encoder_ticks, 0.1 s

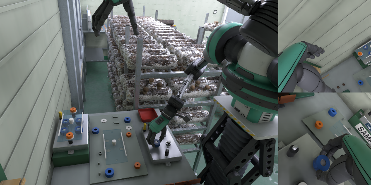R joints -3 47 -43 121 7 -54 41, 325 -125 55, -1 2 -100, 94 33 0, 31, tips 14 24 124, 24 70 125, 6 69 125, -10 41 57, -22 41 52. L joints 120 5 -85 62 -98 91 -124, 533 -51 605, 0 0 -100, -100 0 0, 96, tips 15 12 123, 21 -106 124, 4 -106 125, -13 -107 122, -28 -104 102. Torso joints 450. Base. Camera 603 526 720, -22 -85 -48, -97 22 6
2011,2580,1559,3430,2128,1438,2517,31,14,24,124,24,70,125,6,69,125,-10,41,57,-22,41,52,3418,2110,1080,2750,935,3080,636,96,15,12,123,21,-106,124,4,-106,125,-13,-107,122,-28,-104,102,450,0,0,2048

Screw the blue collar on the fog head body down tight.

1942,2408,1597,3421,1876,1223,2756,15,17,40,120,23,62,124,6,63,123,-10,42,57,-22,42,51,3416,2111,1080,2751,934,3079,635,96,15,12,123,21,-106,124,4,-106,125,-13,-107,122,-28,-104,102,450,0,0,2048
